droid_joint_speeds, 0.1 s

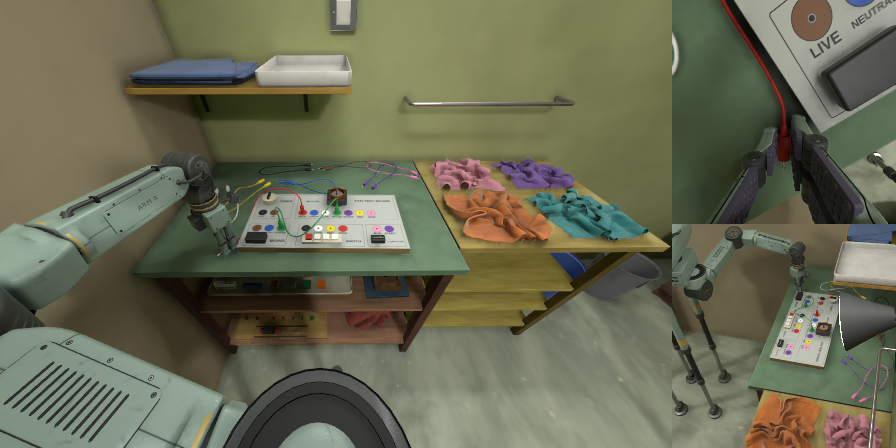R joints -71 106 95 94 -106 -84 -156, 719 219 24, 0 0 -100, -71 -71 0, 13. Torso joints 559. Base. Camera 237 -15 514, 72 -13 -69, -18 -98 0

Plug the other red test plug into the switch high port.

[-0.11, 0.05, -0.29, 0.07, -0.13, -0.06, 0.22, 0.90, 0.001, 0.000, 0.000, 0.00]
